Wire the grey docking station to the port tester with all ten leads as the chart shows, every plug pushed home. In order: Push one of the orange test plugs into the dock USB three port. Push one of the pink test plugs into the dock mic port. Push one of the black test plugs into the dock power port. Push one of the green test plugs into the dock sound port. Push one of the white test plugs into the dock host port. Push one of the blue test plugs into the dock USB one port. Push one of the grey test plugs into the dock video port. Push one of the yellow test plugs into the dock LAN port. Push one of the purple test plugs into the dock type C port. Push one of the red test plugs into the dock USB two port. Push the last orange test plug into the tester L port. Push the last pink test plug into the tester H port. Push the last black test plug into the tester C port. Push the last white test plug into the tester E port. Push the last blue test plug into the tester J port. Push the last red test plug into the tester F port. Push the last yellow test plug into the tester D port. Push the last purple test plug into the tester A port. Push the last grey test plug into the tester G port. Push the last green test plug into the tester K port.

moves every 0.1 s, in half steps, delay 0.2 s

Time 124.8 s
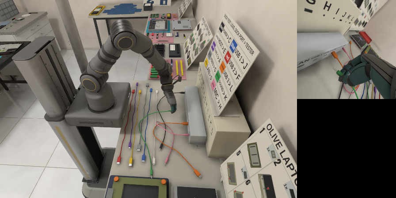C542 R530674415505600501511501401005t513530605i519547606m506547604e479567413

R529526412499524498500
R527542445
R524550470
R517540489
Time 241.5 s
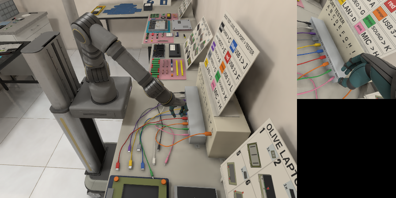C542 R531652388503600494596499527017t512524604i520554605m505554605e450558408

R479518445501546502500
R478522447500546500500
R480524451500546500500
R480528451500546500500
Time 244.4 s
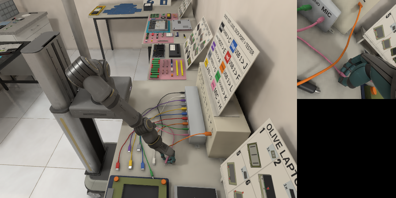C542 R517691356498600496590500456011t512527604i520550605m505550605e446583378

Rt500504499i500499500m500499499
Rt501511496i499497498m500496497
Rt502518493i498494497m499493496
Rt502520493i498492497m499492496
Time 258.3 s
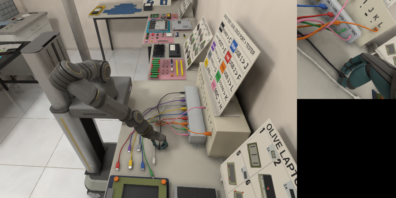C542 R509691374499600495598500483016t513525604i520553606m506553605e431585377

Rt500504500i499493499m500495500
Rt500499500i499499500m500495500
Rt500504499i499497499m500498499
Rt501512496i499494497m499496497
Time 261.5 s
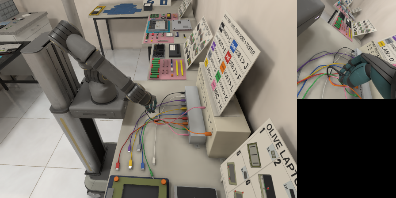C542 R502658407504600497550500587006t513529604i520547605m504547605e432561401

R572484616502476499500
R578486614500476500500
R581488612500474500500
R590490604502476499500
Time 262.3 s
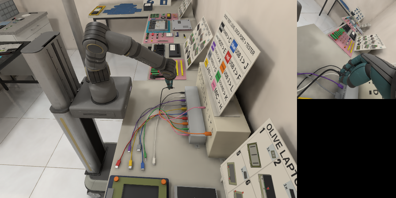C542 R531653447504600499520500598006t512529604i520547605m504547605e463565402

R618510558501484497500
R606516544499488498500
R592522529499492498500
R578528514
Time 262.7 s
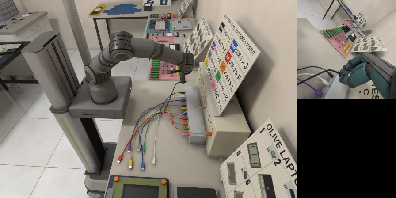C542 R549654457505600500511500599006t511529604i520546605m506548605e478573404

R564532504
R541524497t504517494m498491496
R519512497500500500500
hold
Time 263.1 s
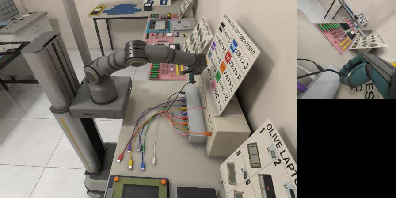C542 R562659460505600499508500600006t511529604i520546605m506549606e490584410

hold
hold
R506502498500514500500
R512504500501524502500
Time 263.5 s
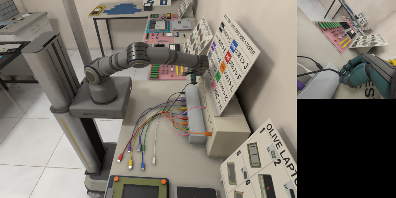C542 R563660459505600499508500600006t511529604i520546605m505548605e492587410

R514504500501524502500
R516500499
R518500498499504498500
R519500497499498498500
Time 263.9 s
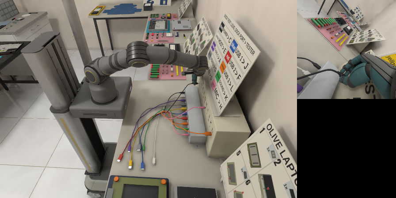C542 R565660459504600499519500598006t511529604i520546605m505548605e492586411

R515502498
hold
hold
hold
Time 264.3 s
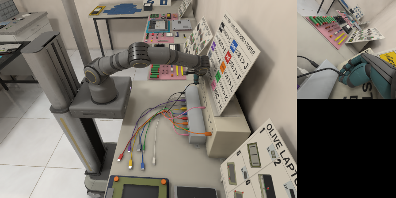C542 R567661459504600499518500598006t513529604i520547605m505548605e493588412

R508500495501498497500t502521491i497489495m500490495
R512500492500496496500t503526487i497486493m499488493
R516500492501494494500t503527487m499487493
R516500492500496496500t503527487i497484493m499486493
R519500493500498496500t502527487
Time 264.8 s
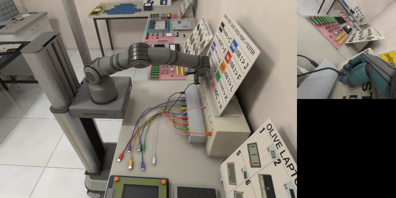C542 R568661459505600499517500599005t514529604i520547605m505548605e493588412

R519500493
R521500492
R522500490i492487494
hold
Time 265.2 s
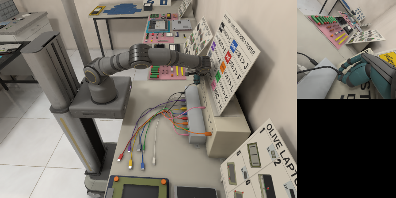C542 R569661459507600499514500599005t517529604i525546605m501547605e494589412

R522500490
hold
Ri494484494
hold
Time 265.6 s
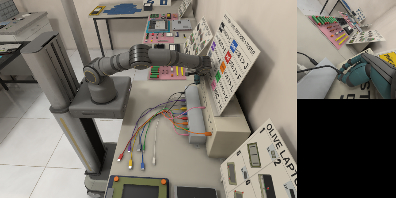C542 R569661459507600499514500599005t517530604i522547606m502547605e495590413

R521500489501504497500
R520500487503504498500i499483492
R522500486505504497500
R522500486506504498500
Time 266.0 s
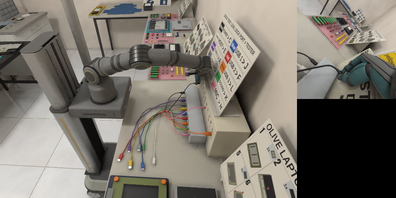C542 R569661459507600500513499599004t518531604i516548606m502547605e495590413

R523502488506506498500
R524500489502506499500
R523500492496506498500
R525498494489506498500
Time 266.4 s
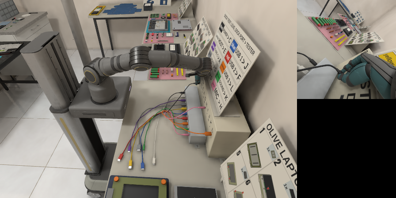C542 R569661459507600503512496599004t518530604i518548606m502547605e495592411

R526498493486506500500
R526496493486506500500
R526496488
R526498486499506498500
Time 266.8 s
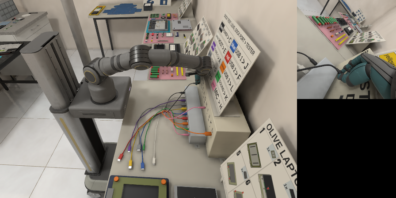C542 R569661460507600499512500599004t519530604i518548606m502546605e495591413

R527498483505506497500m502488492
R528500484508506497500
hold
R527500487
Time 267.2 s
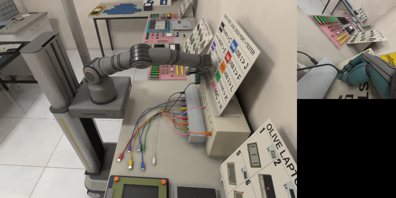C542 R569661460506600497512502599004t519531604i518548606m502546605e495591414

hold
hold
R508498490499512503500
R491498494499518506500
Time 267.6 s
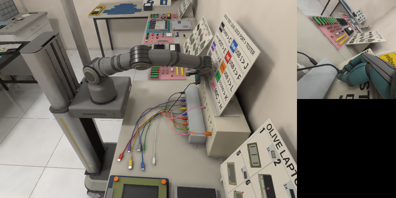C542 R569661460507600500512499599004t519531604i518548606m502546605e495591413

R485498495
R485498495
R490498495501506502500
hold
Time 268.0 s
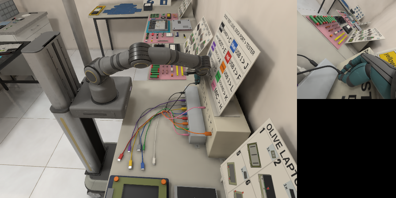C542 R568661460505600499518500598004t516531604i518548606m501548605e493588412

hold
Rt499526487m504489494
hold
hold
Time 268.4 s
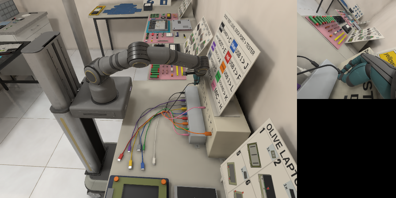C542 R567661459504600499520500598003t518531604i518548606m501545604e492587411

hold
hold
R498498501
hold
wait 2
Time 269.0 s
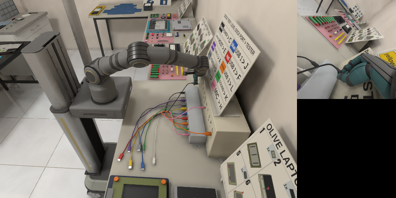C542 R566660459504600499520500598003t520530604i518547606m508545604e492586411

R497500499
R496500498
Ri499484493m497488493
R497498499
Rt497527487m499489494
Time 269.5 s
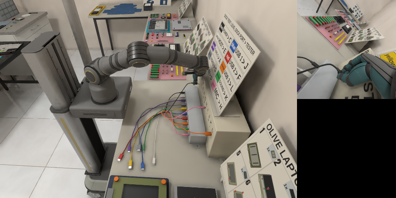C542 R566660459504600499520500598003t520530604i518548606m507545604e492586411

Ri493487494m502492496
hold
Rt498530485m498488493
Rt499528486i496485493m499489494
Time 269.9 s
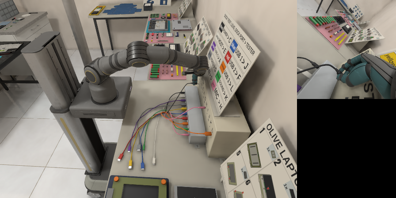C542 R566660459504600499520500598005t519529604i522547606m506546605e492586411

hold
Ri498482492
Rm502492497
R494500499i500481491m503494497
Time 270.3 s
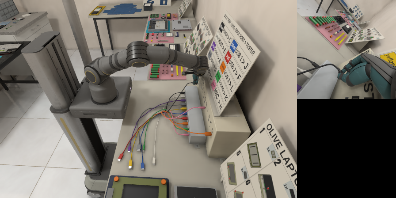C542 R566660459504600499520500598002t519531604i517549606m502544604e492586411

R490498499t497524488i502480491
R486498500m500493496
R486498500i497480491m499490494
hold
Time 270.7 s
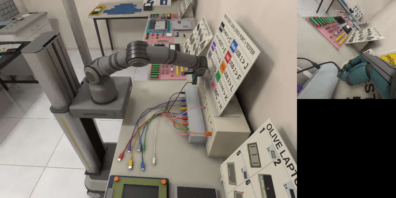C542 R564660459504600499520500598002t522532603i520550606m506545605e491585411

hold
R498498501
hold
hold
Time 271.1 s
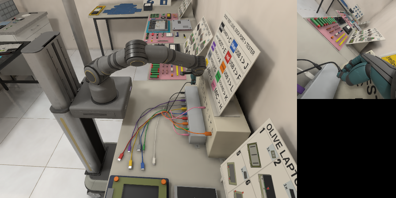C542 R563660459504600499520500598001t522532603i518549606m506544604e490584410

hold
Rt494524487m498491495
hold
Rm499493496
Rt494524488m502496498
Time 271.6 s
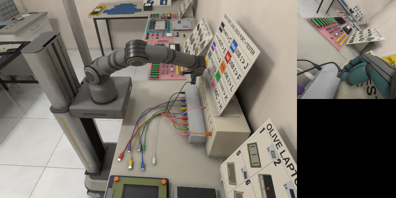C542 R563660460504600499520500598001t522533603i517549606m504543604e490584410

hold
Rt494524488m501494497
Rm499491495
hold
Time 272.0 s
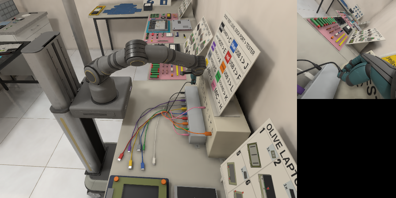C542 R563660460504600499520500598002t521533603i517550606m505545604e490584410

hold
Rt494524488m501493497
hold
hold
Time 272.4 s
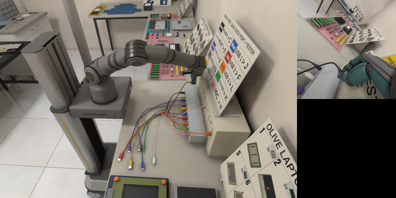C542 R563660460504600499520500598002t520532603i517550606m503544604e490584410

R474492500500506500500t494522489i499482493
R446484504500510500500t494519491i500484493m500493496
R416474506500516500500t494517493i500485494m500494497
R403472505501520502500t494516494i500486495
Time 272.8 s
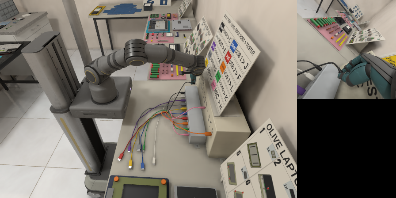C542 R561660460504600499521500598003t519532603i517550606m504546605e490583410

R402476492501522502500t495516494i498489496
R410484474501524502500t497516494i499490497m501493497
R429494453500530500500i499492497
R449502435498538501500t499516494m500493496
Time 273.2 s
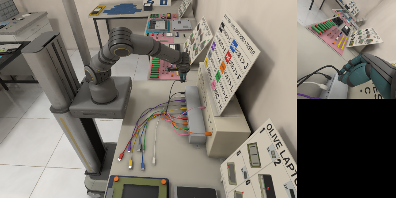C542 R545655460504600499533500594006t515529604i520547606m504547606e477571408

R461510420499542503500i498493497m499492495
R464512411499544503500t500516494
R464514402501544502500m500492496
R464514399500546500500t500515494m500493497
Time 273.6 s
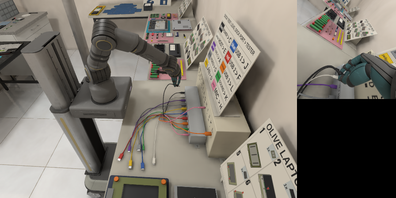C542 R536656449504600498553500585006t516529604i520547606m504548605e464563406

R464514399500546500500
R465514401498546501500
R465514401498544501500
R465514401498544501500t501515495
